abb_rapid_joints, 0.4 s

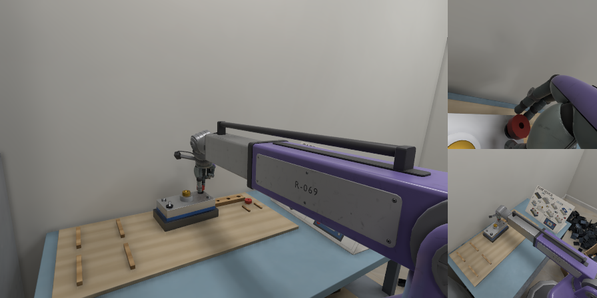R joints -13 87 213 -20 -55 35, 835 138 108, -1 0 -100, 96 -26 -1, 37, tips 15 21 122, 24 73 123, 6 73 123, -8 29 70, -17 30 61. Torso joints 709. Base. Camera -63 308 473, 94 -27 -23, -27 -96 4
MoveAbsJ [-12.7,86.8,212.9,-20.0,-55.4,34.6], vmax, fine, tool0;
g_MoveTo 37.0;
Set_thumb [15.0,20.9,122.0];
Set_index [24.3,72.7,122.8];
Set_middle [5.7,73.2,123.5];
Set_ring [-7.7,28.9,69.8];
Set_little [-17.1,30.1,60.9];
Set_torso [709.3];
Set_base [0.0,0.0,0.0];

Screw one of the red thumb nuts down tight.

MoveAbsJ [-5.0,86.8,225.4,20.9,-55.5,-36.8], vmax, fine, tool0;
g_MoveTo 36.8;
Set_thumb [15.4,21.4,122.0];
Set_index [23.9,72.8,123.2];
Set_middle [6.6,73.2,122.5];
Set_ring [-8.9,29.9,76.2];
Set_little [-17.8,31.4,66.8];
